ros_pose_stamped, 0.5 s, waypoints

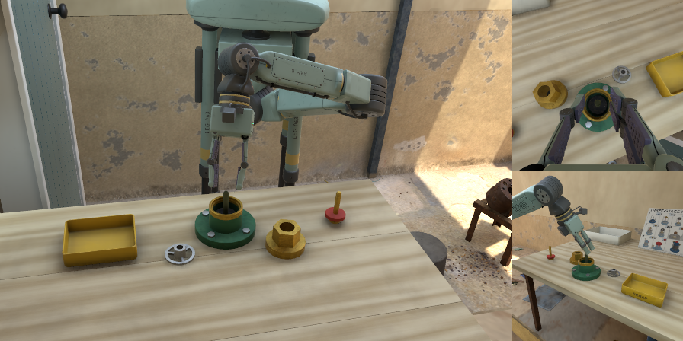R 697 -42 128, 53 -4 -84, -9 -100 -1, 41. Camera 1602 6 728, -84 1 -54, -2 100 5
pose: {position: {x: 0.6974, y: -0.0422, z: 0.1284}, orientation: {x: 0.959, y: -0.043, z: 0.279, w: 0.010}}
gripper: {position: 0.0411}

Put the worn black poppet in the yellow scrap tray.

pose: {position: {x: 0.6976, y: -0.0421, z: 0.0960}, orientation: {x: 0.959, y: -0.043, z: 0.279, w: 0.010}}
gripper: {position: 0.0264}
